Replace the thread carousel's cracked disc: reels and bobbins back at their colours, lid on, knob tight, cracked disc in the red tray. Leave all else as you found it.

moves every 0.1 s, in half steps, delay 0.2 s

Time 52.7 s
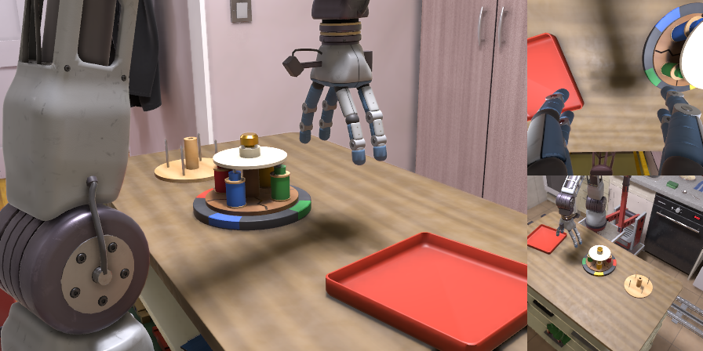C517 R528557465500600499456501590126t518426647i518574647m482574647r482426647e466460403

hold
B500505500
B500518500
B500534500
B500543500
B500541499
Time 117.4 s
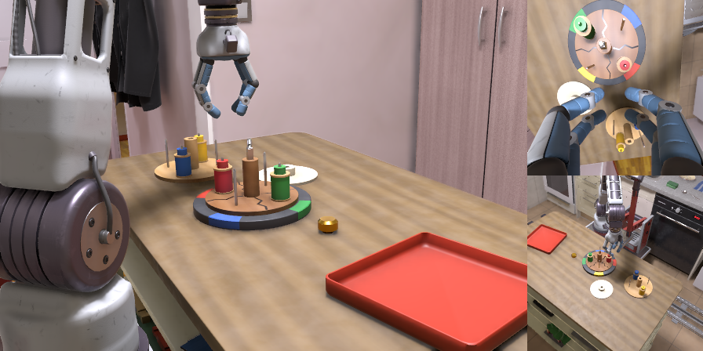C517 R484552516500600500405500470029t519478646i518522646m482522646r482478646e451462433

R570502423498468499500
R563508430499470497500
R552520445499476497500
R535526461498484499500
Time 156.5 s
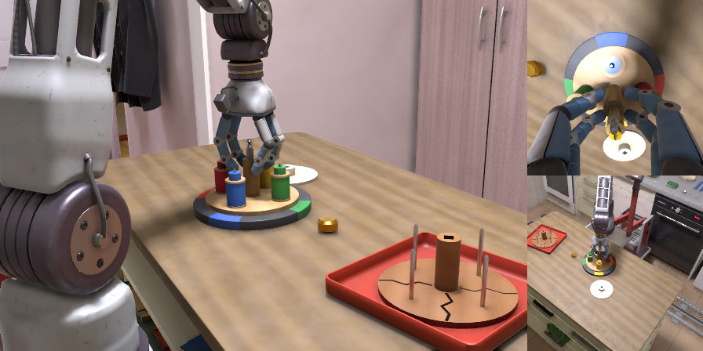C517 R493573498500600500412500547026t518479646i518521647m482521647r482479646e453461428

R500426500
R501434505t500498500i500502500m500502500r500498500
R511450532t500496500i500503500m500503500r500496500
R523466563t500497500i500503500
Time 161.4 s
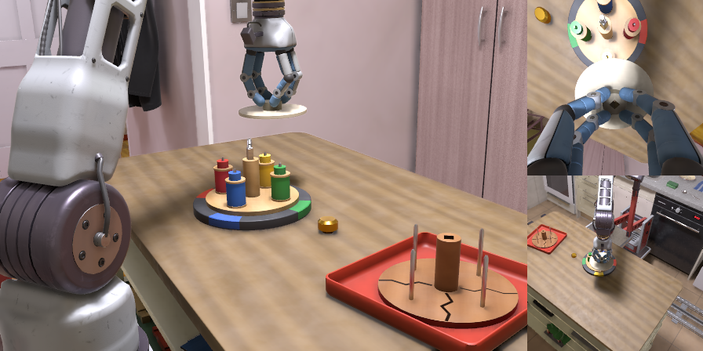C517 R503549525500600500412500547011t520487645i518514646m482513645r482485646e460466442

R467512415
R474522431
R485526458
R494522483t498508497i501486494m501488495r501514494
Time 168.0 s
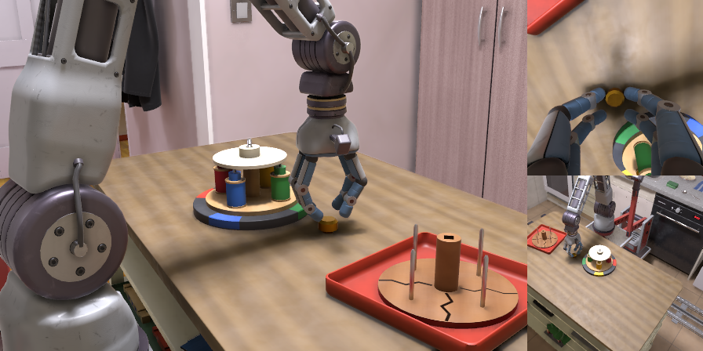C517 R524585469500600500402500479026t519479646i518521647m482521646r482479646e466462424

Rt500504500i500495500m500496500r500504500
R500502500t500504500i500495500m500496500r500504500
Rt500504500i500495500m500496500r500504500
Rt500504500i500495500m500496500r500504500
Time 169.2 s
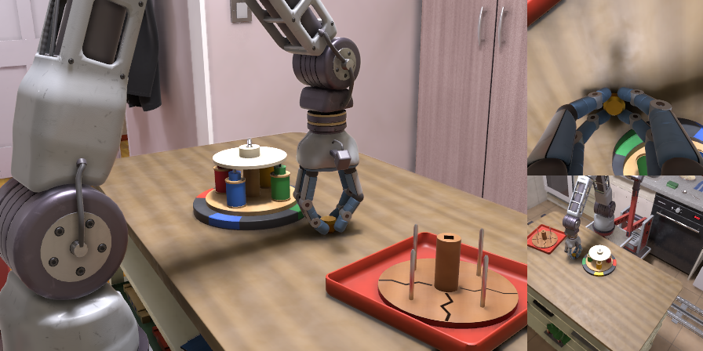C517 R523590468500600500402500479007t519488646i518511647m482511646r482486647e468463426

R500474500m500491496
R500450500500498500500
R499428502
R492408505500496500500t499505498i500490497m500491497r500510497
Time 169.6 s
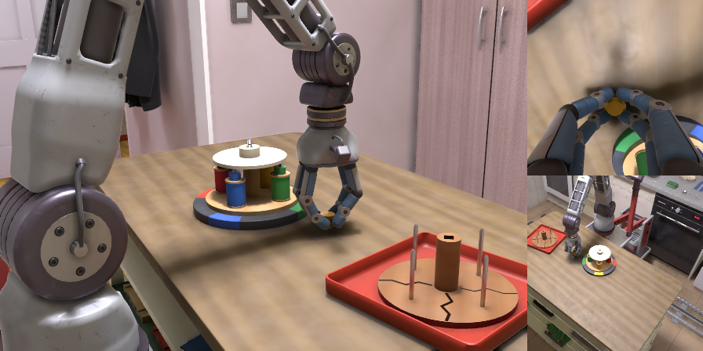C517 R523587468500600500402500479003t519491646i518510646m482511646r482487646e467463424

R486396512500492500500t499506498i500489496m500490496r500511496
R475394522500486500500t499507497i500488495m500489495r500513495
R467404532500480500500t499508496i500487494m500488494
R455422543499472502500t499508496r500514494
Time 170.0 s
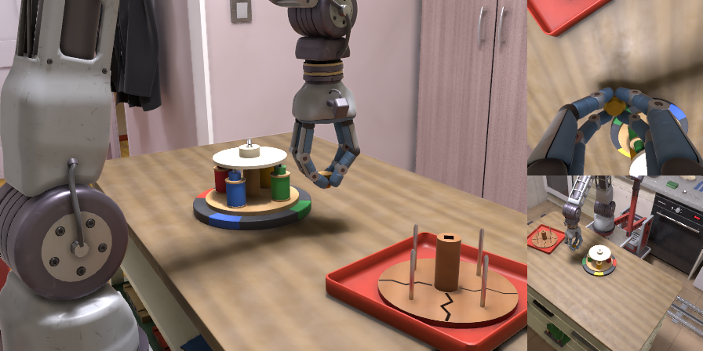C517 R522568470500600500403500476001t519491646i518508646m482509645r482488646e457459418

R445444553499464502500
R440470557500462500500m500488495
R440488557500462500500
R440498557500462500500
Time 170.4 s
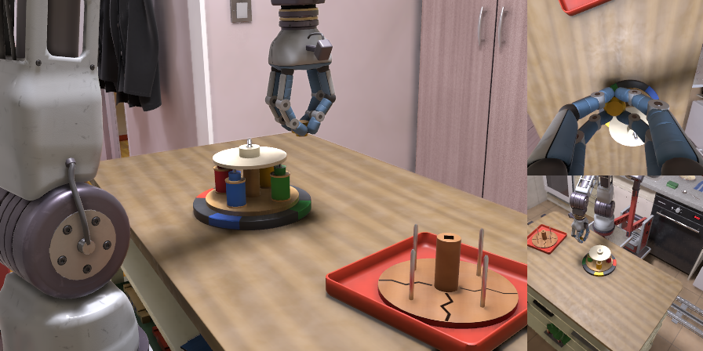C517 R513551479500600500410500457000t519492645i518507645m482509645r482489646e450458414

R440504557502462501500
R445514553501466503500
R454524545499472502500
R469526528500482500500
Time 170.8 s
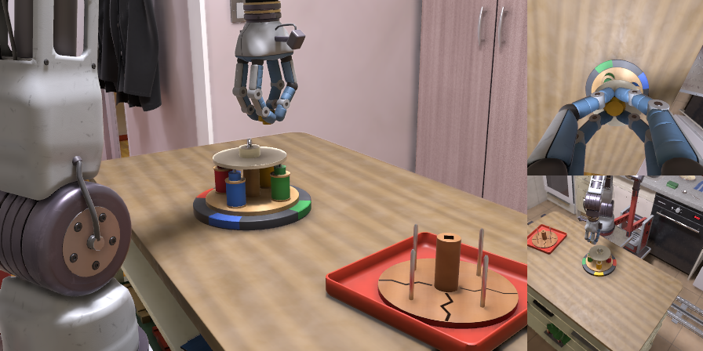C517 R500550491501600500426500433000t519492645i518507645m482509645r482489646e449458417

R486524512502490501500
hold
hold
R500500500
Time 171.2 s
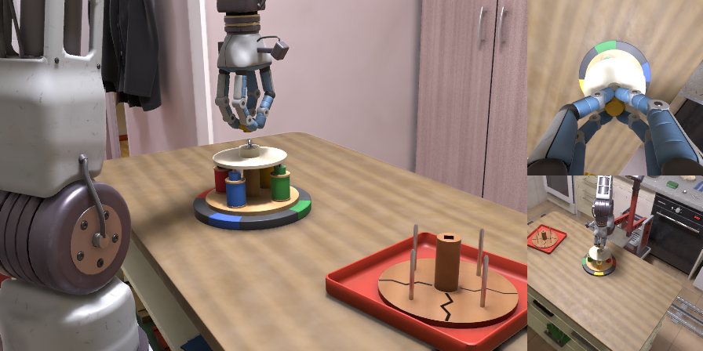C517 R492555498500600499437500422000t519492645i518507645m482509645r482489646e449459421

hold
hold
R501502498
R503506499
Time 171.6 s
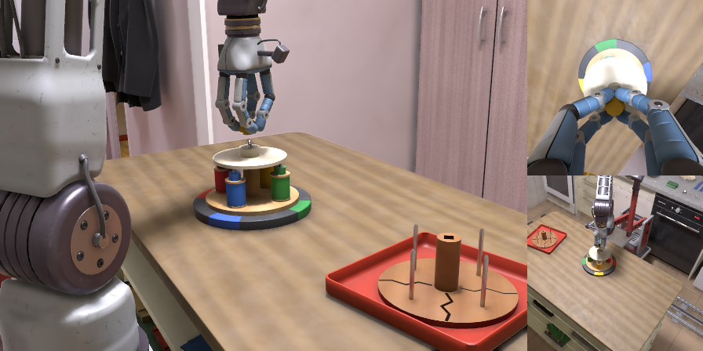C517 R492556498500600500437500422000t519492645i518507645m482509645r482489646e450459421

R503510499
R500510500
R500510500
R500512500
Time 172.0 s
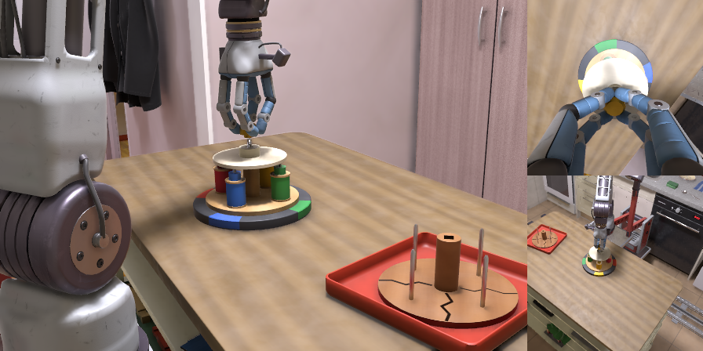C517 R493557498500600500437500422000t519492645i518507645m482509645r482489646e450459421

R500514500
R500512500
R500508500
hold
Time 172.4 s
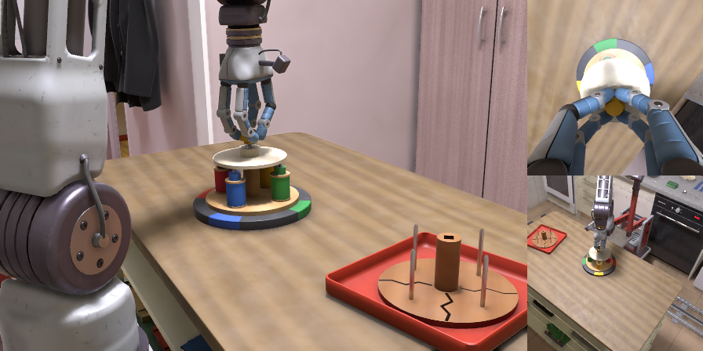C517 R493560498500600500437500422000t519492645i518507645m482508645r482489645e450459422

hold
R499502502500530500500
R499502502500562500500
R499502502500588500500
R499502502500604500500
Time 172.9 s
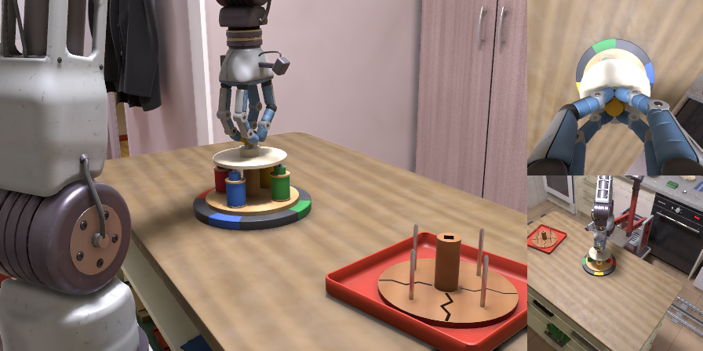C517 R493560498500600500431500428000t519492645i518507645m482508645r482490645e450459423

R499502502500610500500
R499502502500612500500
R501502503502612501500
R501502503502612501500
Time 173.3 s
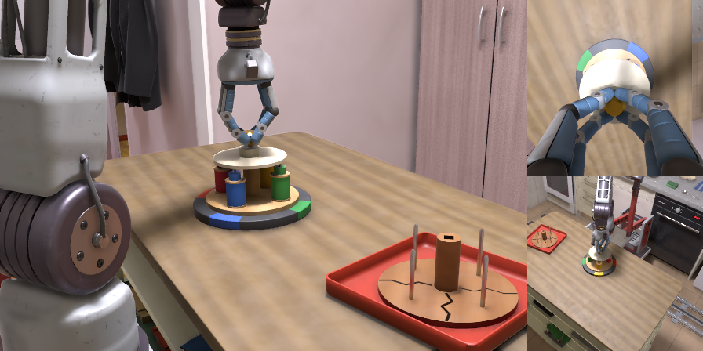C517 R493560498500600500400500492000t519492645i518507645m482508645r482490645e450459423

R501502503499612502500
R502502501499612502500
R502502501500612500500
R502502501502610501500
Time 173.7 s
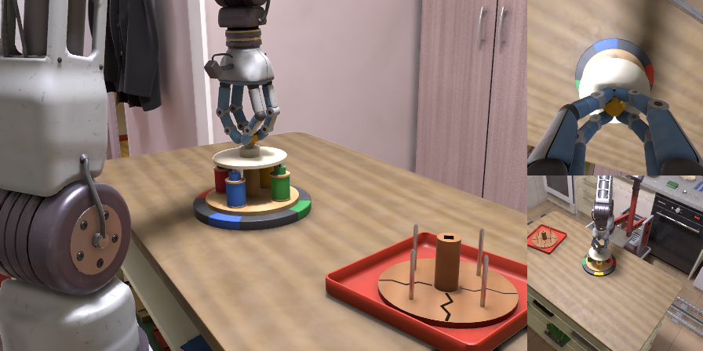C517 R493560498500600500427500568000t519492645i518507645m482508645r482490645e451459423

R502502501502610501500
R500502500500612500500
R500502500499612502500
R500502500501612503500
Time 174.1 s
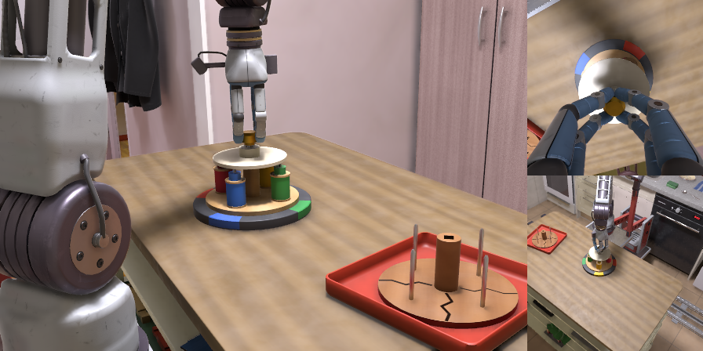C517 R493560498500600500491500600000t519492645i518507645m482508645r482490645e451459423

R500502500502612501500
R500502500500610500500
R500502500500610500500
R500502500502612501500
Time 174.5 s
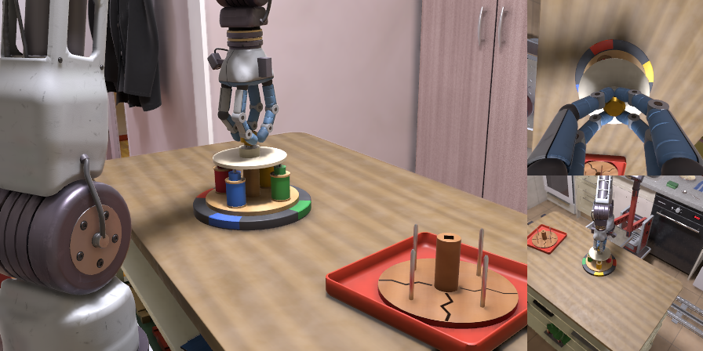C517 R493560498500600500575500566000t519492645i518507645m482508645r482490645e451459423

R500502500502612501500
R500502500501612503500
R500502500502612501500
R500502500500612500500
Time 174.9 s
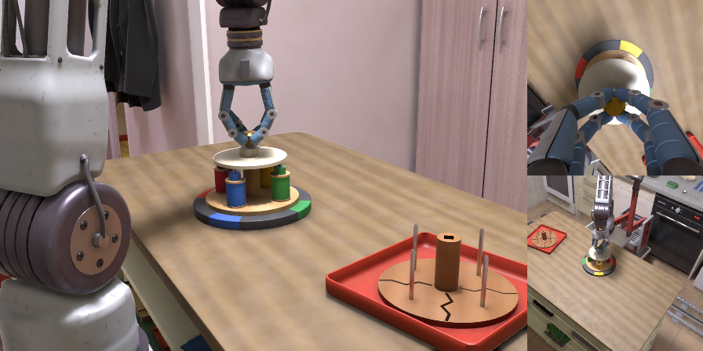C517 R493560498500600500599500489000t519492645i518507645m482508645r482490645e451459423

R499502502500610500500
R499502502502610501500
R500502500502612501500
R500502500500610500500
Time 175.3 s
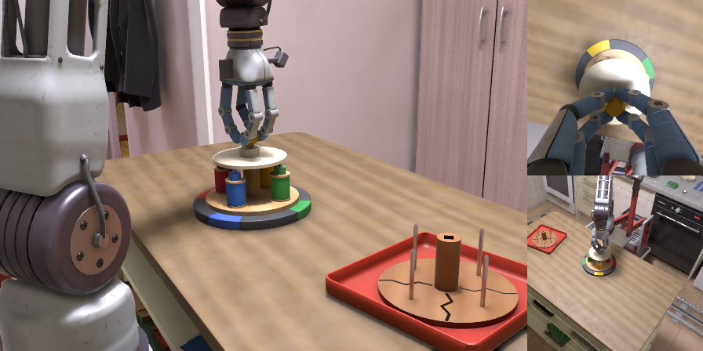C517 R493560498500600499558499419000t519492645i518507645m482508645r482490645e451459423

R499502502500594500500
R499504502500574500500r500512495
R499502502500544500500t499503498i500493497m500494497r500507497
Rt499494500i500505500m500504500r500497500
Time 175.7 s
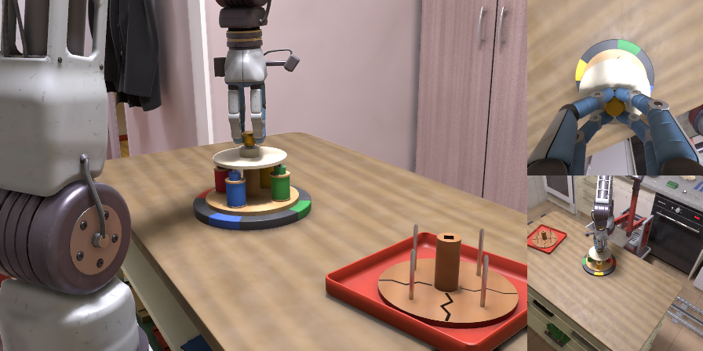C517 R493560498500600500484500401000t519492645i518507645m482508645r482490645e451459423

Rt499489501i500512501m500511501r500491501
Rt499488502i500513502m500512502r500490502
R500502500t500491502i500512502m500512502r500490502
Rt500497501i500506501m500505501r500495501
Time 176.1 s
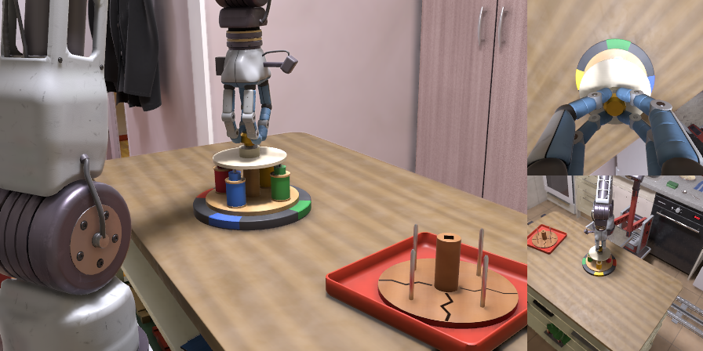C517 R493561498500600500465500406009t519486645i518511645m482512645r482487645e451459423

Ri500501500m500501500r500499500
Rt500501500m500499500
R500500500500484500500
R500500500500454500500
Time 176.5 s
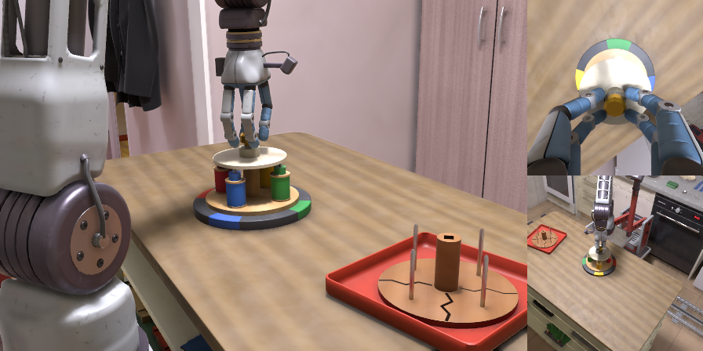C517 R493561498500600500465500406027t518479647i518522647m482522647r482479647e451459423

R500500500500426500500
R500500500500406500500
R500498500500394500500i500499500
R500498500501388498500
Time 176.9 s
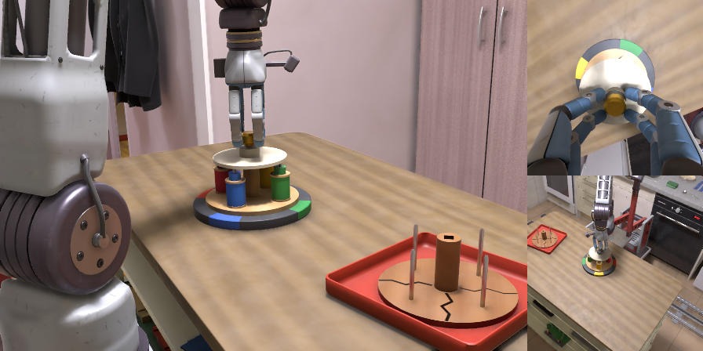C517 R493561498500600500505500400026t518479647i518521647m482521647r482479647e451459423

R500500500501388498500
R500500500500390500500
R500500500500390500500
R500500500500388500500
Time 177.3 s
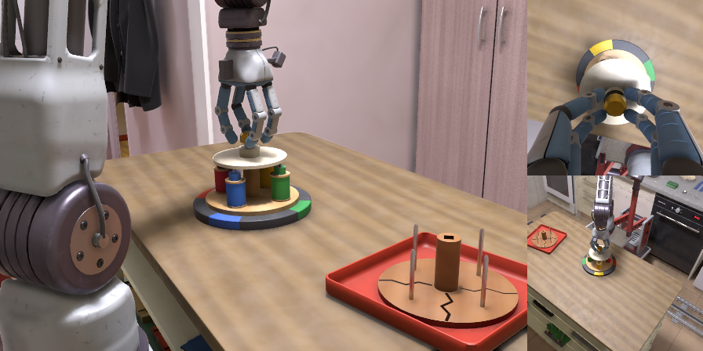C517 R493561498500600500577500436026t518479647i518521647m482521647r482479647e450459423

R500500500498388499500
R500500500499390497500
R500500500501390498500
R501500498500388500500
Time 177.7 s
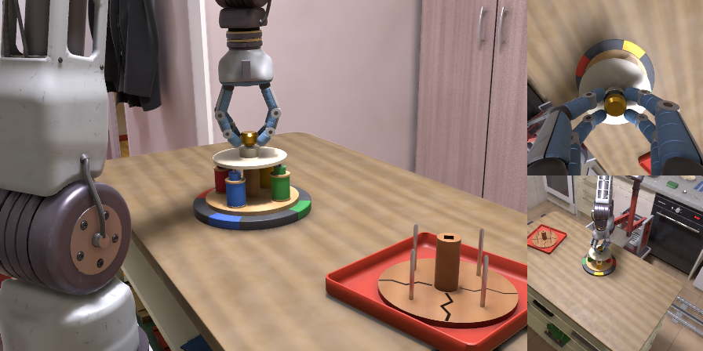C517 R493561498500600500599500514026t518479647i518520647m482521647r482479647e451459423

R501500498500388500500
R500498500500390500500
R500498500498390499500
R500500500498388499500
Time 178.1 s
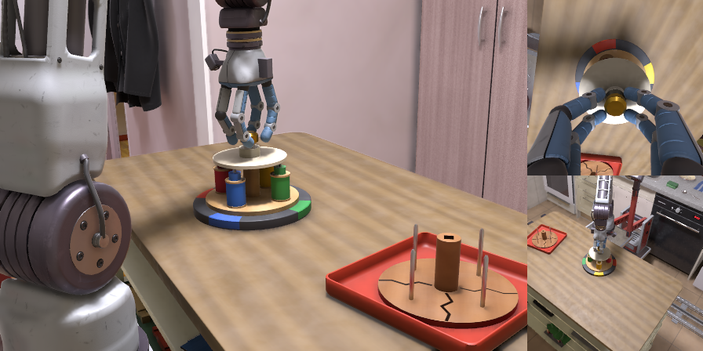C517 R493561498500600500556500583026t518479647i518520647m482521647r482479647e450459422

R500500500500388500500
R500500500500390500500
R500500500501390498500
R499500502501388498500
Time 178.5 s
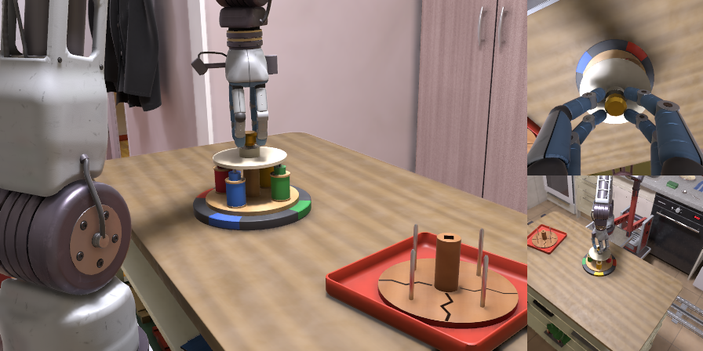C517 R493560498500600500476500597026t518479647i518520647m482521647r482479647e451459423

R500500500500388500500
R500500500498388499500
R500498500499390497500
R500498500501390498500
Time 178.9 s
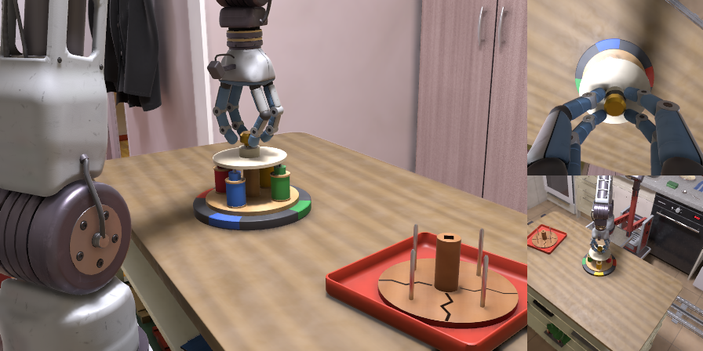C517 R493560498500600500412499547026t518479647i518520647m482521647r482479647e450459422

R500500500500388500500
R500500500500388500500
R500500500501398498500t500505500i500496500m500496500r500504500
R500500500501414498500t500506500i500494500m500495500r500506500
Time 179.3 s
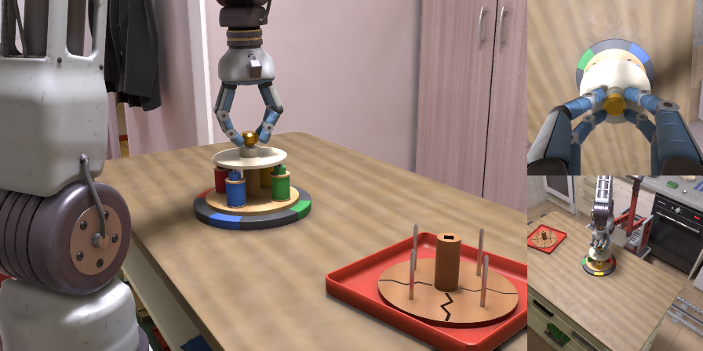C517 R493560498500600500406500466026t518479647i518520647m482521647r482479647e450459422

R500500500498440499500t500506500i500494500m500494500
R500500500498472499500t500506500i500494500m500494500r500506500
Ri500495500m500494500r500506500
Rt500508497i500489496m500489496r500511496
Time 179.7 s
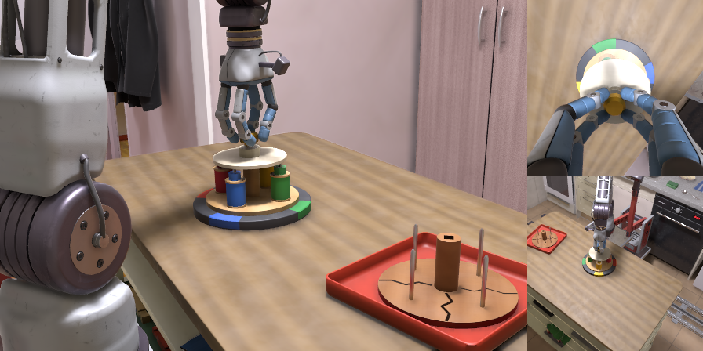C517 R493560498500600500437500422013t518486647i518515647m482516647r482484647e450459423

Rt500513493i500482491m500483491r500518491
Rt500509496i500487494m500489495r500513494
Rt500506497i500491496m500493497r500509496
Rt499507497i500489495m500491496r500511495
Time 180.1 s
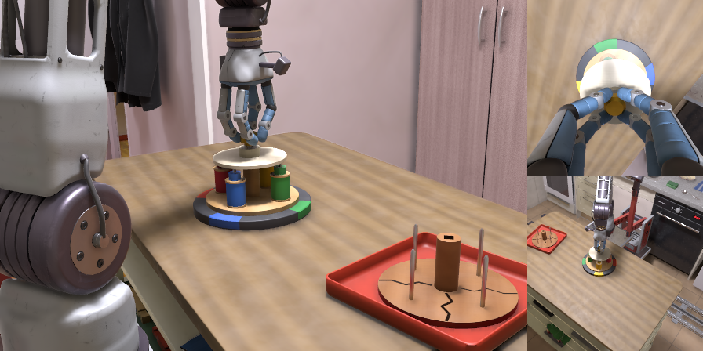C517 R493560498500600500438500422006t519490646i518511646m482510646r482488646e450459423

Rr500512495
R500496500i500488494m500490495r500513494
Rt500508496
hold
Rt500510495i500485493m500487494r500516493
Rt499512494i500481491m500483492r500519491
R500496500502504501500t499514493i500477488m500479489r500523488
R500496500502530501500t499512495i500481491m500483492r500519491
R500496500500560500500t499509496i500485493m500487494r500515493
R500496500500586500500
R500496500499602502500t499509496i500486493m500488494r500514493
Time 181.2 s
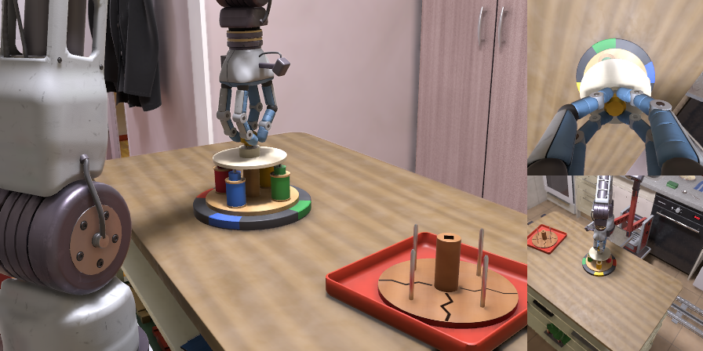C517 R493560498500600501431500428004t519491645i518510646m482510645r482489646e450459422

R500496500499610502500i500487494m500488495
R500496500500612500500i500485493m500486494r500516493
R500496500502612501500t500511494i500482491m500483492r500517491
R500496500502612501500t500512494i500480490m500481491r500519490
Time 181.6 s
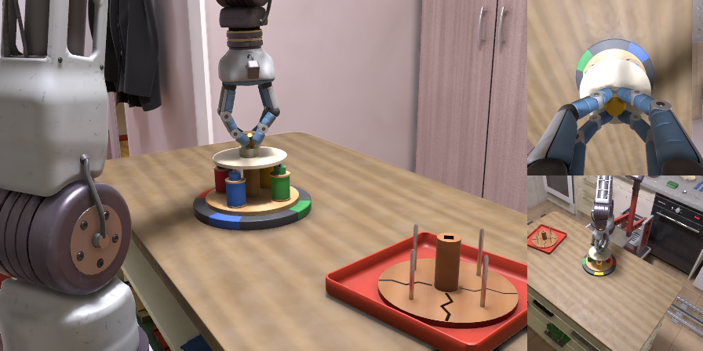C517 R493560498500600500402500481004t519490646i518510646m482511645r482489646e451459423

R500496500499612502500i500481490
R501496498499610502500t499512494i500479489m500481490r500520489
R501496498502610501500
R500496500500612500500
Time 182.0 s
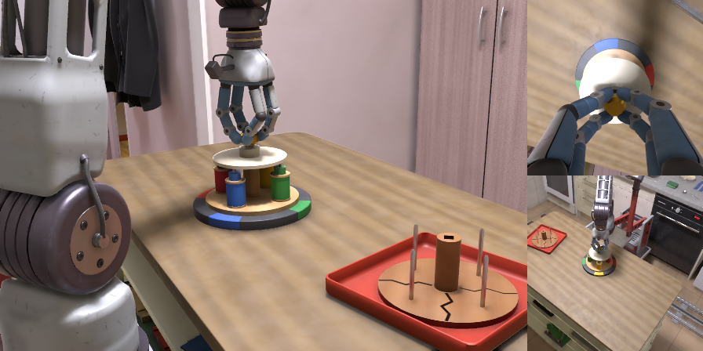C517 R493560498500600500420500560004t519491645i518510646m482510645r482489646e451459423

R500496500500612500500t499513494m501480490r501521490
R501496498500612500500i501479489
R501496498502612501500r501521489
R501496498501610503500i501479489m501480490r501521489
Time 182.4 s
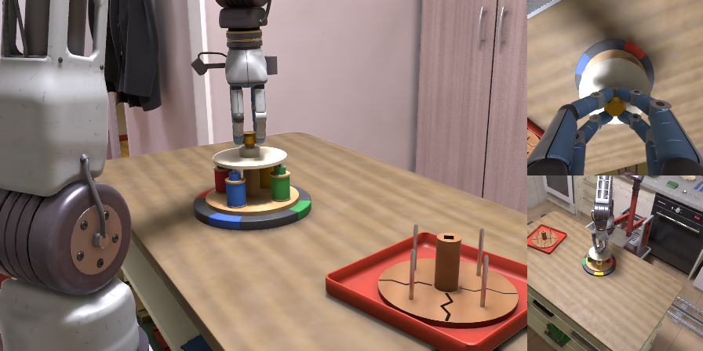C517 R493561498500600500501500600003t519491645i518510645m482510645r482489645e451459423

R501496498501610503500t499512494i501480489m501481490r501520489
R499496497500612500500i501481490m501482491r501519490
R499496497500612500500
R499496497499612502500t499511495i501481491r501518491
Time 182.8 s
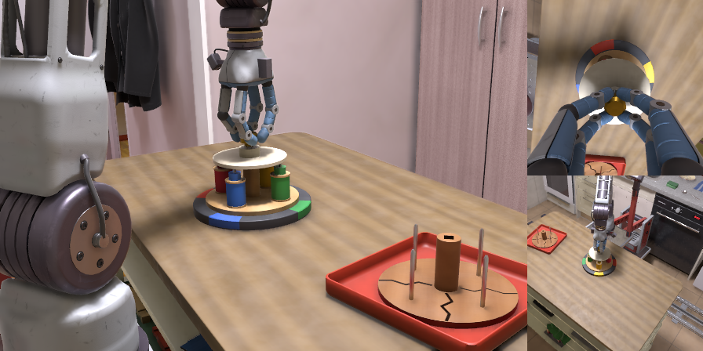C517 R493561498500600500575500566003t519491645i518510646m482510645r482490645e451459423

R501496498499612502500i501481491m501482492r501518491
R499496497500610500500i501481491m501482492r501518491
R499496497502610501500i501481491m501483492r501518491
R498496499502612501500i501482491m501483492r501518491
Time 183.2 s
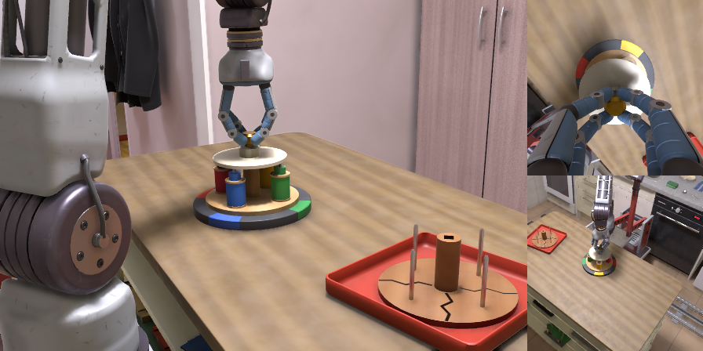C517 R493561498500600500599500489003t519491646i518510646m482510645r482489645e451459423

R498496499499612502500t498510495i501483491m501484492r501517492
R498496499499612502500i501483491m501485492r501516492
R499496497500612500500i501484492m501485493r501516492
R498496499500608500500i501484492m501485493r501516492
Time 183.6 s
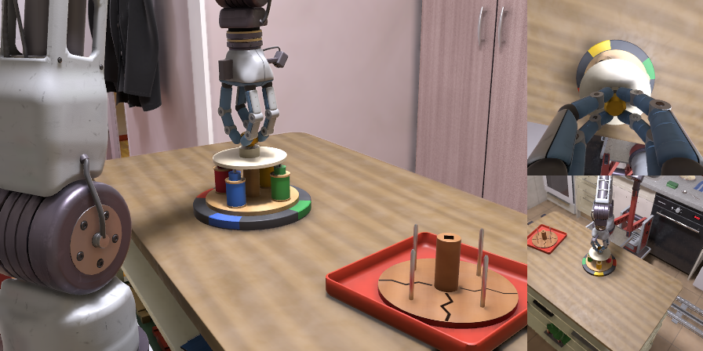C517 R493561498500600500559500419004t519490646i518510646m482510645r482489646e451459423

R498496499501594503500i501483491m501484492r501518491
R500496500501576503500t499509496i501487493m501487494r501514493
R500496500500544500500t500503499i500495498m500496498r500505498
Rt500499500i500501500m500501500r500499500
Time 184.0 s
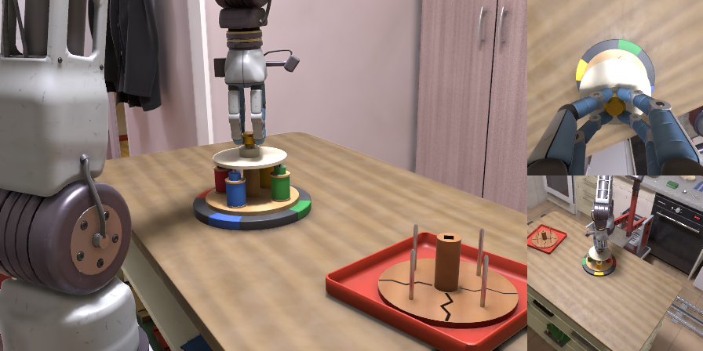C517 R493561498500600500484500401004t519490646i518510646m482510645r482489646e450459422

R498496499500502500500
Rt500499500r500499500
Rt500499500i500500499m500500499
R500500500t500498500i500502500m500503500r500498500
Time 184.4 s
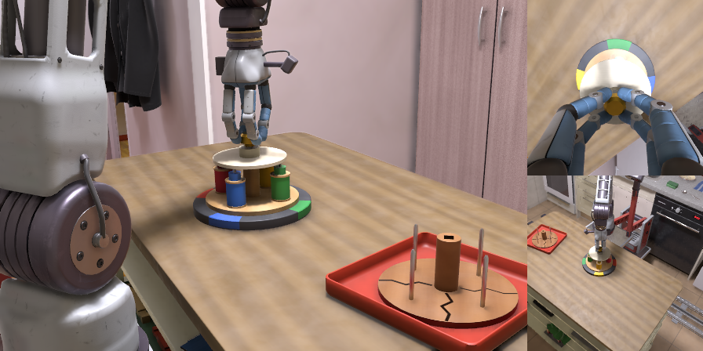C517 R493560498500600500466500406007t519489646i518511646m482512646r482487646e450459422

Rt499493499i500508500m500508500r500493499
Rt499492500i500510501m500509501r500492500
Ri500507500m500505500r500495500
Rt500498501i500502501m500502501
hold
